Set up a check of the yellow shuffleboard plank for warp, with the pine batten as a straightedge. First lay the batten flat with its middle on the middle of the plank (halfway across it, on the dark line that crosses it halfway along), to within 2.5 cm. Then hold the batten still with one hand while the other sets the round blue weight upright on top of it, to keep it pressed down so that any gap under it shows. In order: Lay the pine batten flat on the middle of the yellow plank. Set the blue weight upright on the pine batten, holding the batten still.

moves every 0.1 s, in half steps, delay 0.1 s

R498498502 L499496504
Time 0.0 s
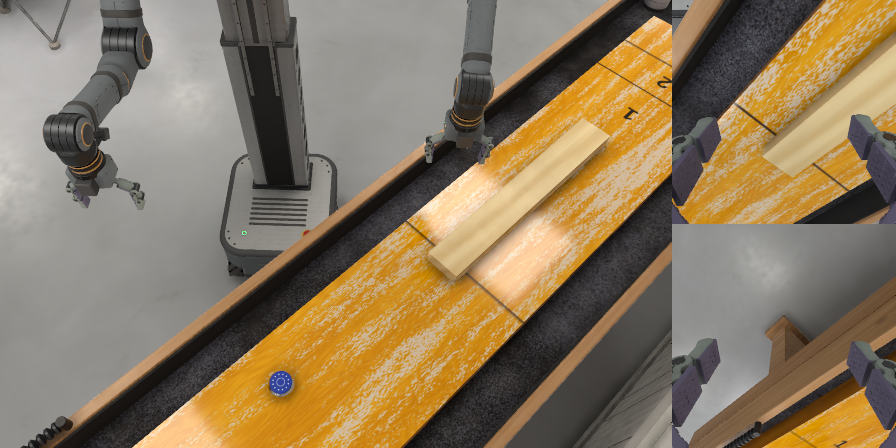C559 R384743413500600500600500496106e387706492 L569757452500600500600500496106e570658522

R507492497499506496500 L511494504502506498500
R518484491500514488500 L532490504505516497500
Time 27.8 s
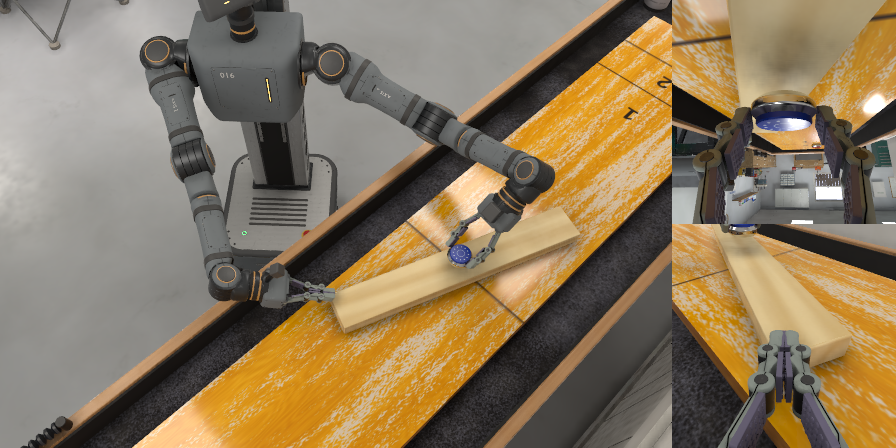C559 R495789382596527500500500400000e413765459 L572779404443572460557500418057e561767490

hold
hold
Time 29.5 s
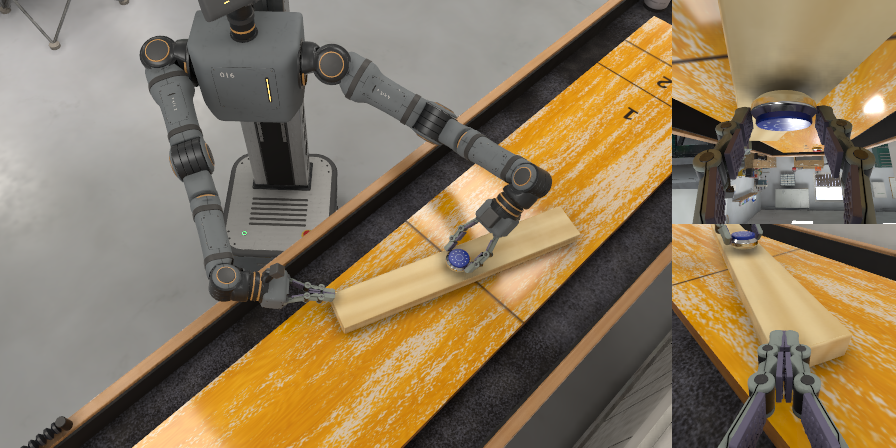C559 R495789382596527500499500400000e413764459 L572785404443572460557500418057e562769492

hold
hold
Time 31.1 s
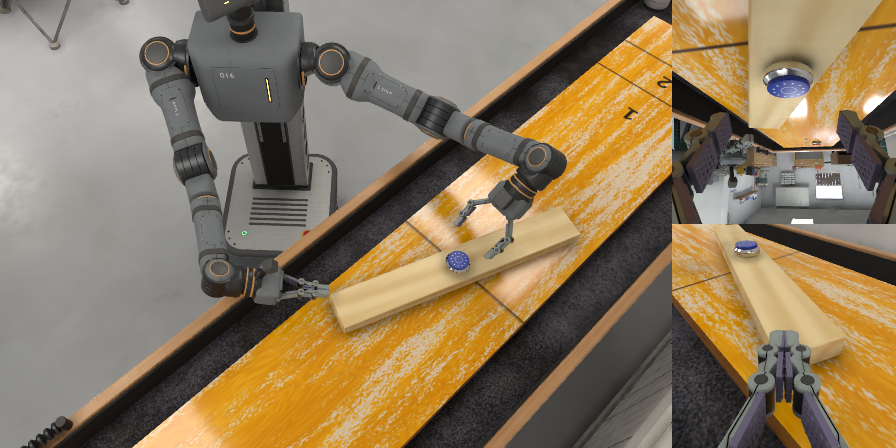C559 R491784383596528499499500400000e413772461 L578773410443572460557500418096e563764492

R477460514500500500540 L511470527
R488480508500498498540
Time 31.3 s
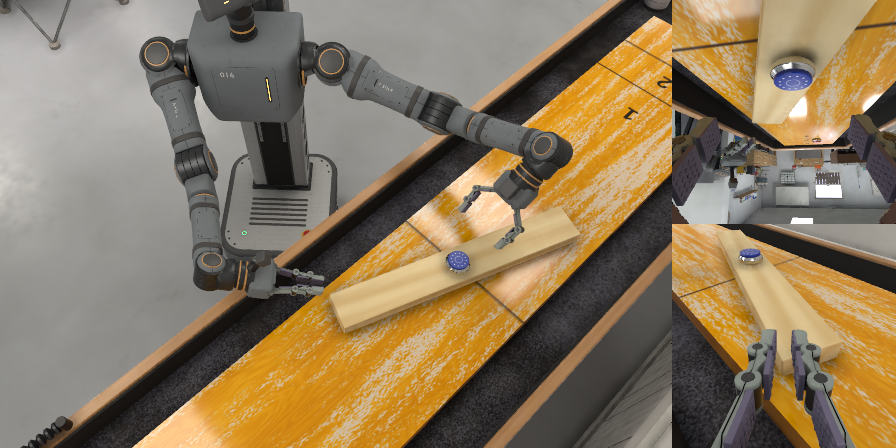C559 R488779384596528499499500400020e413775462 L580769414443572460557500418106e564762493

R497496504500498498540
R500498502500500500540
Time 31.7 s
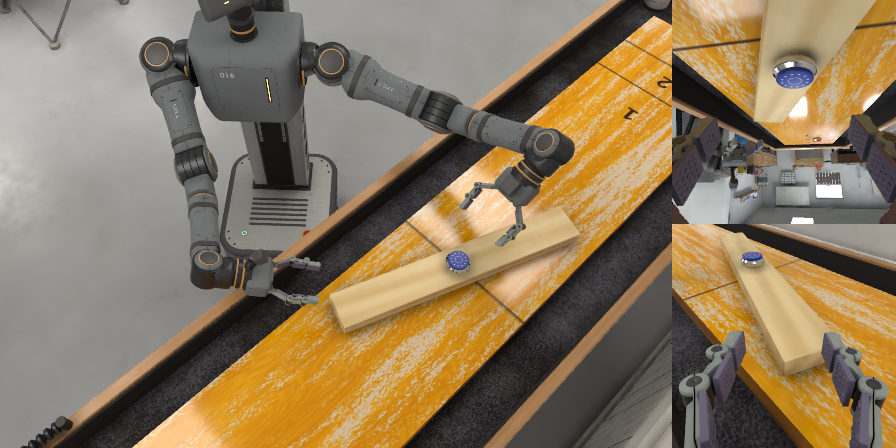C559 R487778384596528499499500400076e412776462 L580769414443572460557500418106e564761493

R497498504 L497498504
hold
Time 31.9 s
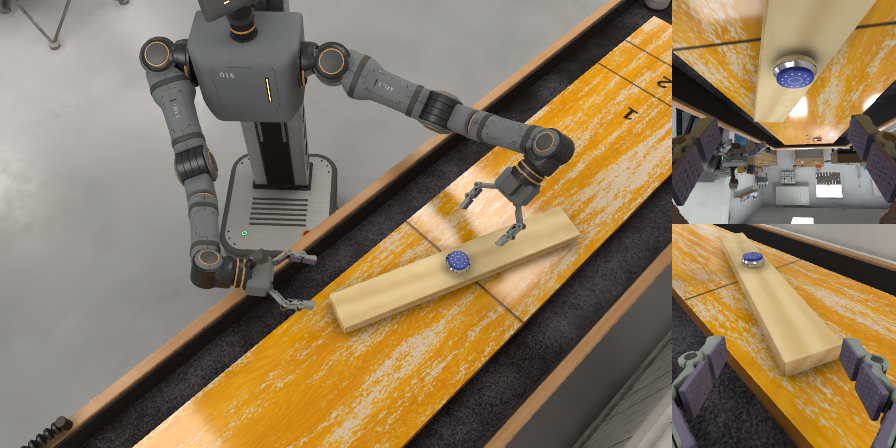C559 R487778384596528500500500400103e412776462 L580769414443572460557500418106e564761493

hold
hold
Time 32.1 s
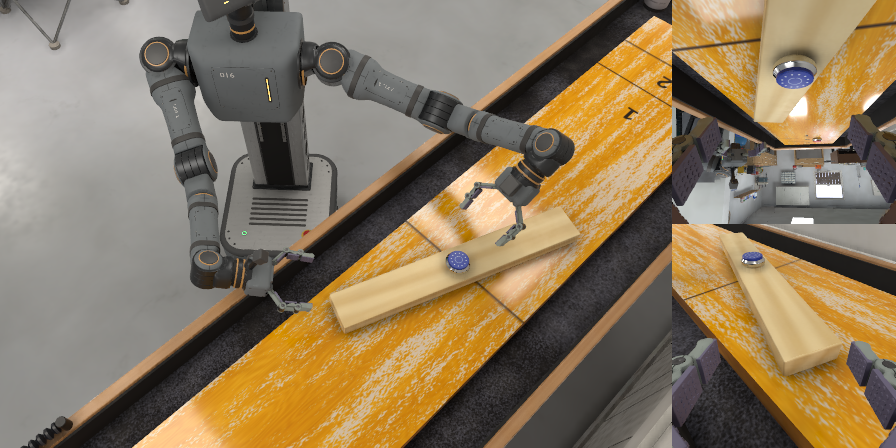C559 R487778384596528500500501400106e412776462 L581769414443572460557500418106e564761493

hold
hold
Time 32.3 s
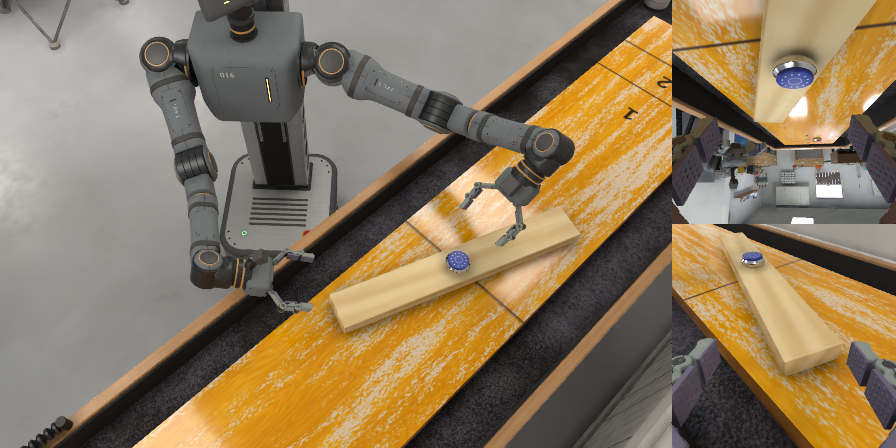C559 R487778384596528500500501400106e412776462 L581769414443572460557500418106e564761493

hold
hold
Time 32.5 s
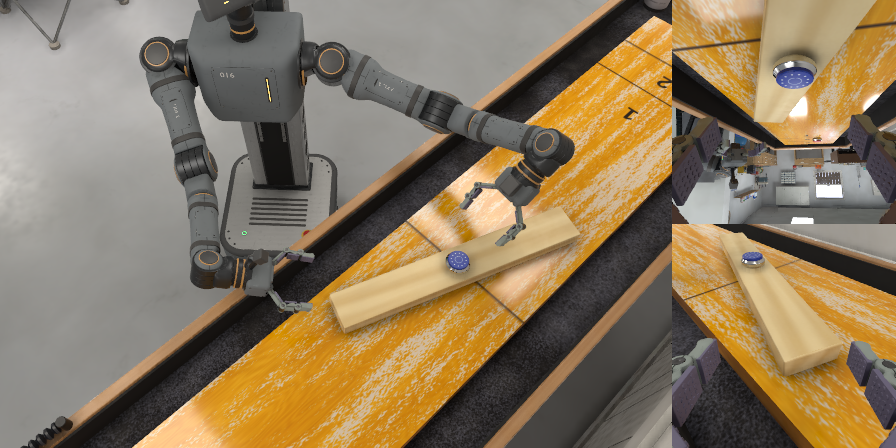C559 R487778384596528500500500400106e412776462 L581769414443572460557500418106e564761493

hold
hold
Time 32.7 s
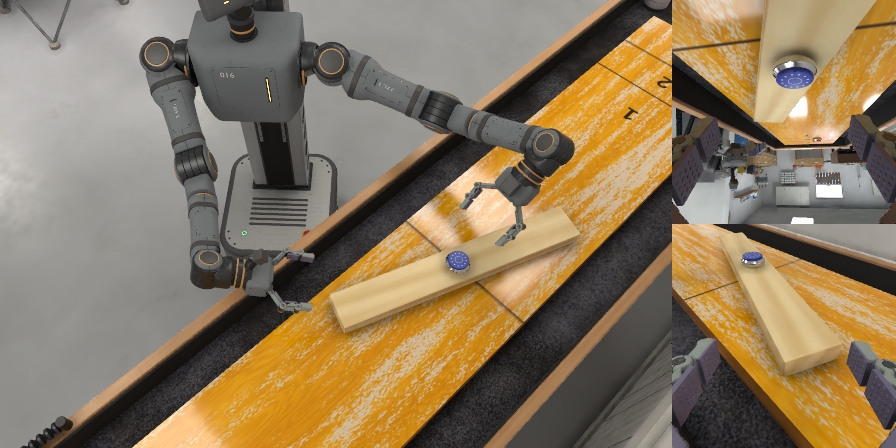C559 R487778384596528500500501400106e412776462 L581769414443572460557500418106e564761493

done
